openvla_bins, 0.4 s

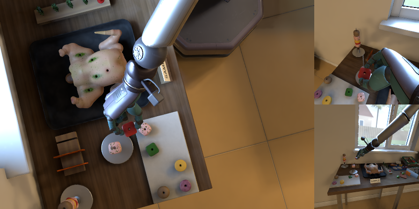R -72 60 1120, 21 60 77, -93 37 -4, 17, tips 16 24 124, 15 68 126, 6 44 66, -10 42 59, -22 41 53. Camera 1333, 0 -10 -99

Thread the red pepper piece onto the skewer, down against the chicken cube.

100 135 117 128 130 145 5 128 128 128 128 128 128 128 128 128 128 128 128 128 128 128
